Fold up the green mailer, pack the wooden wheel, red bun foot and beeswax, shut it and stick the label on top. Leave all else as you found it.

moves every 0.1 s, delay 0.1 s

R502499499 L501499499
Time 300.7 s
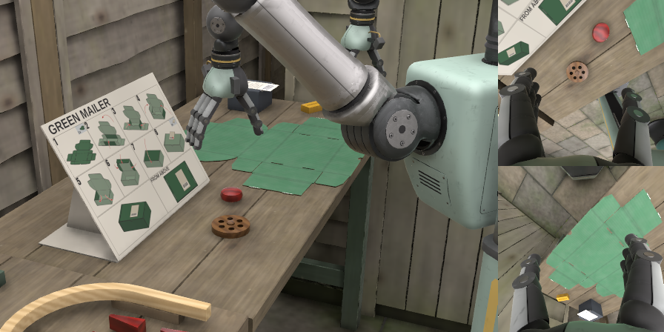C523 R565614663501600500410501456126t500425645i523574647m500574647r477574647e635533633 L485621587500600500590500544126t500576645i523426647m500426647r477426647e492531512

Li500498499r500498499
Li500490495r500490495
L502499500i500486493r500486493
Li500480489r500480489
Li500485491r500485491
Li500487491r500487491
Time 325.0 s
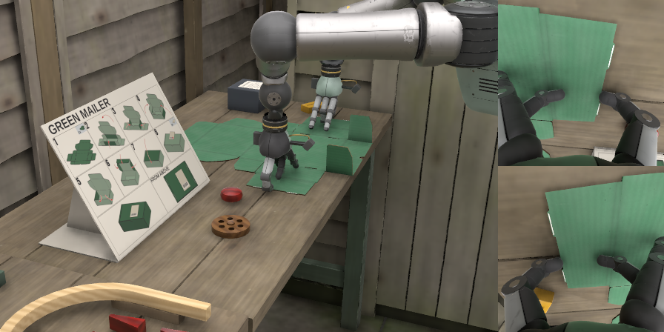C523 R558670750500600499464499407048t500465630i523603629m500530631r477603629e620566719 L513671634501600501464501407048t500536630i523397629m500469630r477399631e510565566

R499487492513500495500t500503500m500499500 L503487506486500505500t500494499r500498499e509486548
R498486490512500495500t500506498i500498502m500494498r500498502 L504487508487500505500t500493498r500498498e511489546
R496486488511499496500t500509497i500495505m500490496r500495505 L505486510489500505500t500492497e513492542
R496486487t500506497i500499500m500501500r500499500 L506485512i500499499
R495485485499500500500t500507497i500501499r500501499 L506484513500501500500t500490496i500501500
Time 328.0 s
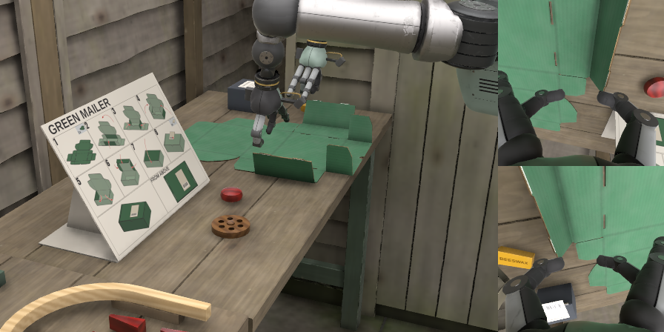C523 R539647742486599492455487412045t500467629i523602629m500530631r477602629e617555717 L505648652496599516463513408045t500532629i523397629m500469630r477398629e511553569

R468525507509511509500 L475526516501500512500
R482537504507507507500 L486536509501500509500e502520516
R494541499505503505500 L495540504502500506500e502521512
R500528499 L500528500502500504500
R502510499
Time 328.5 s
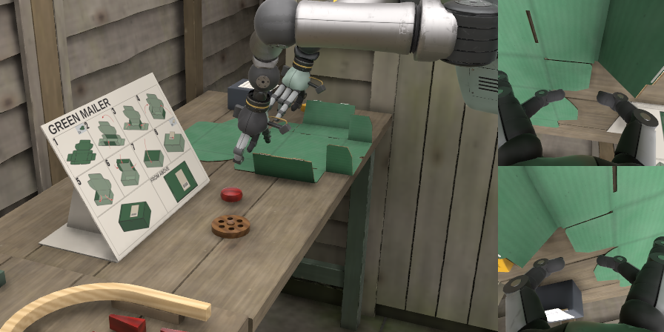C523 R527664744475597507444492417045t500467629i523602629m500530631r477602629e611567712 L494665658480596517461508408045t500532629i523397629m500469630r477398629e512560579

hold
R503499498500500501500
hold
hold
hold
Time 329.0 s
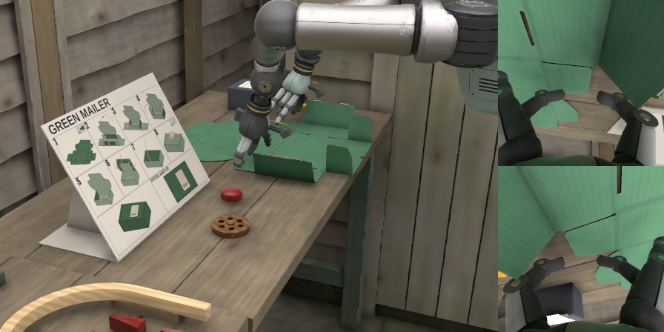C523 R526664745474596507444491417045t500467629i523602629m500530631r477602629e612569712 L495665658479596518461509408045t500532629i523397629m500469630r477398629e512562579

hold
L502499499
R503498499
hold
hold
hold
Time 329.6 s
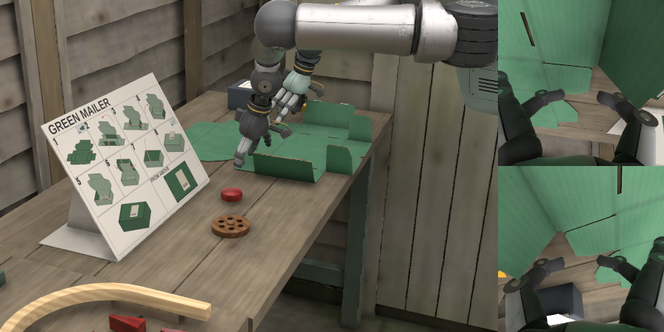C523 R527664745474596507444491417045t500467629i523602629m500530631r477602629e612569713 L495665658479596518461509408045t500532629i523397629m500469630r477398629e512562578

R503510496500486500500 L501509502
R504519494501475501500 L501519504
R503518495501482501500 L501518504
R502510496500494500500 L502509503
R500503493 L504504504
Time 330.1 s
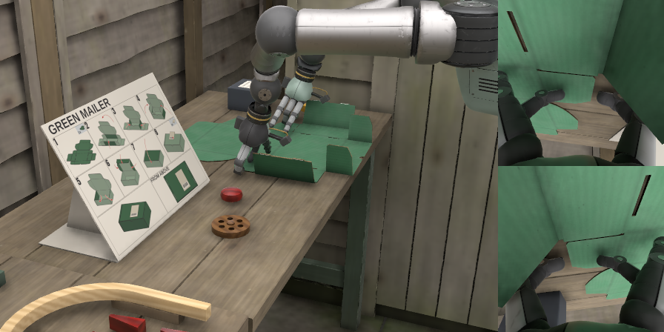C523 R527671743472596502465492407045t500467629i523602629m500530631r477602629e612572712 L495671659479596518462508408045t500532629i523397629m500469630r477398629e513565581

R499502490 L505503506
R499502492 L504503507
R499501494 L504503506
R500500495t500501501 L503501504t500499502
R500498495500500500500 L503500503500500500500
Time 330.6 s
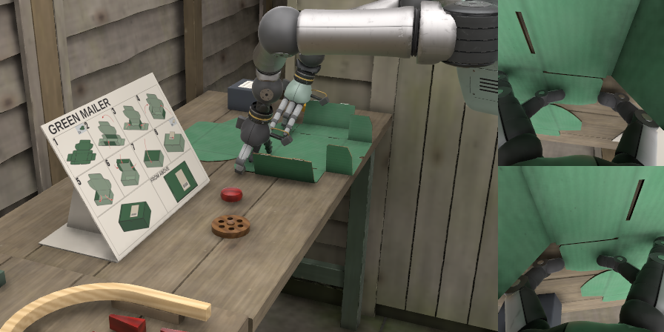C523 R527671741473596502466492406045t500467628i523602629m500530631r477602629e611572711 L496671662478596517462508408046t500534628i523397629m500470630r477398629e514566584

R499496496503503499500 L503497503497500502500
R498493496508507497500t500504500 L503494503493501503500t500496501
R497488495511510495500 L503489504489502504500
R497485493512511494500t500505499 L504485505488503506500t500495499
R496485491513512493500 L506484507487503507500t500494498
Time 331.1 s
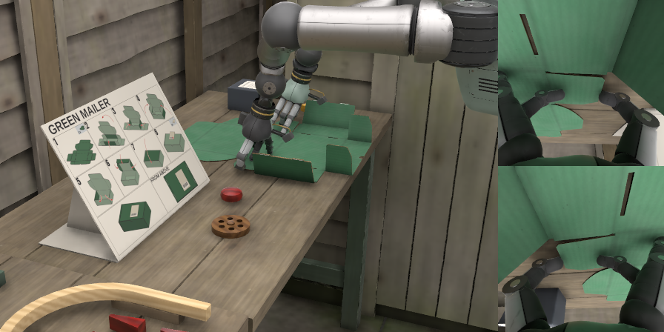C523 R526668741478596514458504409047t500465630i523602629m500530631r477602629e609569709 L496669663475596507460496408048t500535631i523397629m500469630r477398629e517564592

R494485489513513493500t500506498 L507484509487504507500t500493498
R494484486509512496500t500507497 L507483511491505505500t500493497e518492531
R495485486503509499500 L507485510498506502500t500492497e509489514
R501492498496504502500t500509497 L502491498504506498500e492491487
R507500511491500506500t500509497 L497499485509505494500t500491496
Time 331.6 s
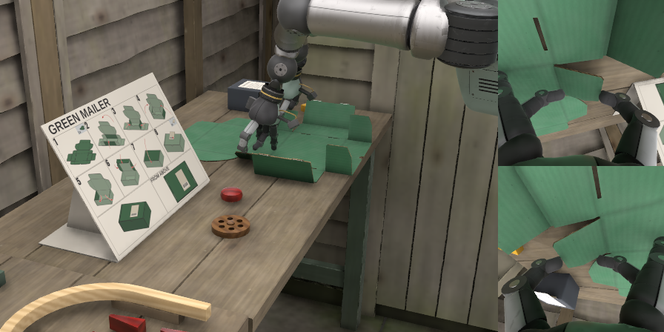C523 R523660738491594534442523422048t500464630i523602629m500530631r477602629e597569694 L498661666465593493455477414048t500535631i523397629m500469630r477398629e524559606

R510511519485497511500 L494511479515506489500t500494497
R509517519479496515500t500499500 L496518481521509486500t500501500
R506518509476495517500t500497501 L500518488524510484500t500504501
R502513498479495516500t500496501 L503514498523509485500t500504502
R497507486489499509500 L507508512513506492500
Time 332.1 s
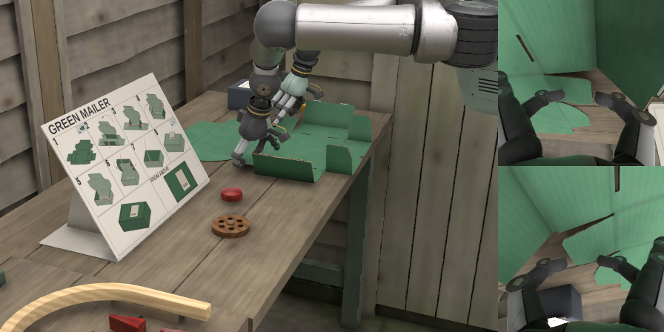C523 R525667744471596503445486418041t500471628i523602629m500530631r477602629e612572712 L496667659486596526442513420042t500529628i523397629m500469630r477398629e511563574

R492502477500504500500 L510501523500504501500e504503526
R491495478509510492500 L511493524490503508500t500501500e509488548
R493489486516515486500 L508488516484502513500
R493485488517516485500e451494441 L507484512483502514500
R493484485511515490500e459502442 L508486512489504510500
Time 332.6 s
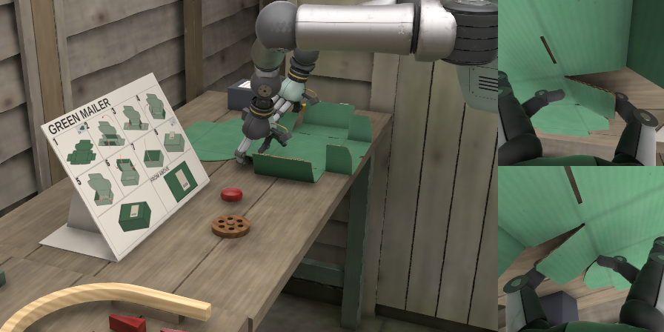C523 R521667736475596510435491424044t500468629i523602629m500530631r477602629e607572707 L500667668485596524435509424045t500532629i523397629m500469630r477398629e514562584

R493483484506514495500e470507447 L508486514495507505500
R496487483503513498500e476513449 L509486515497509503500
R496490482500510500500e486507468 L510490515499508500500
R497494483498507504500e500496503 L509494515503507496500
R498495484497504506500e510491526 L509496515505507494500t500499500
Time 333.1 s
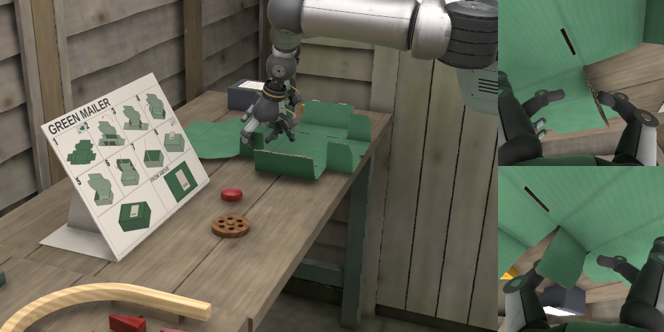C523 R516661728489596524419505442045t500467629i523602629m500530631r477602629e592573683 L504661675478596516426495433046t500533629i523397629m500469630r477398629e519558597

R497495485496503507500t500501500e513493528 L509497515505508494500
R496497483493502508500e514496526 L509499516505508491500
R495503478485499512500 L510504519506506483500
R494509476480496514500 L510510521506505477500t500498499
R496515481481496512500 L508515519505504478500
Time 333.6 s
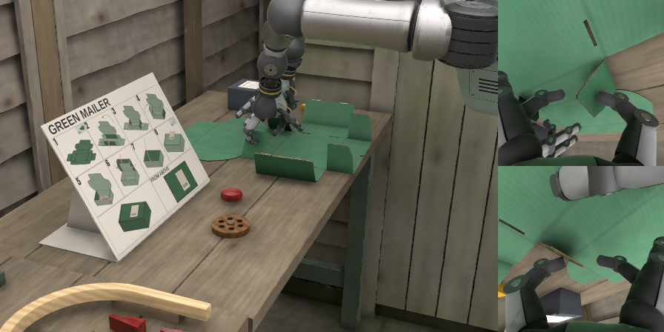C523 R512660718475596511417485446044t500468629i523602629m500530631r477602629e602570701 L509661685500596527419516444046t500533629i523397629m500469630r477398629e519561597

R498516487486498509500 L506516513503502484500
R499509493493499505500 L503509505502501492500
R502498499498500501500 L501498497500500499500
R505485508502500496500t500500501 L498486488497499504500t500500501
R508477518504501493500 L494477480495499507500
